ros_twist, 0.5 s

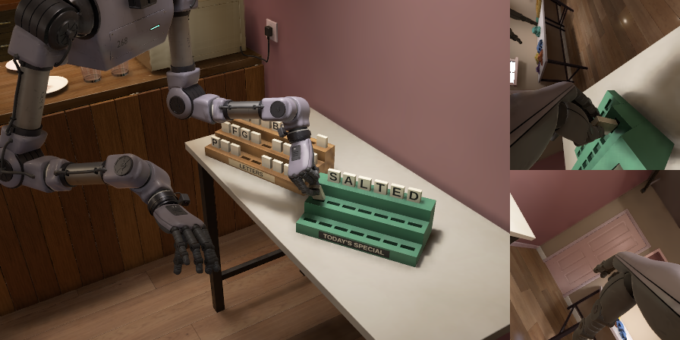R 422 -326 213, 38 -48 -79, 86 -13 49, 96, tips 15 -12 123, 26 105 124, 5 106 125, -16 106 122, -40 102 103. L 461 190 112, 53 22 -82, 1 96 27, 7, tips 15 -35 125, 21 -57 126, 5 -58 125, -12 -43 56, -28 -40 51. Base. Camera 975 -1012 965, -43 74 -52, 87 48 -4

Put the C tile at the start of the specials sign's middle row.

right_twist: {linear: {x: 0.000, y: 0.000, z: 0.000}, angular: {x: 0.00, y: 0.00, z: 0.00}}
right_gripper: {position: 0.096}
right_thumb: {thumb_x: 0.000, thumb_y: 0.000, thumb_z: 0.000}
right_index: {index_x: 0.000, index_y: 0.000, index_z: 0.000}
right_middle: {middle_x: 0.000, middle_y: 0.000, middle_z: 0.000}
right_ring: {ring_x: 0.000, ring_y: 0.000, ring_z: 0.000}
right_little: {little_x: 0.000, little_y: 0.000, little_z: 0.000}
left_twist: {linear: {x: 0.000, y: 0.004, z: -0.015}, angular: {x: -0.20, y: 0.15, z: 0.04}}
left_gripper: {position: 0.000}
left_thumb: {thumb_x: 0.000, thumb_y: 0.000, thumb_z: 0.000}
left_index: {index_x: 0.000, index_y: 0.000, index_z: 0.000}
left_middle: {middle_x: 0.000, middle_y: 0.000, middle_z: 0.000}
left_ring: {ring_x: 0.000, ring_y: 0.000, ring_z: 0.000}
left_little: {little_x: 0.000, little_y: 0.000, little_z: 0.000}
cmd_vel: {linear: {x: 0.000, y: 0.000}, angular: {z: 0.000}}
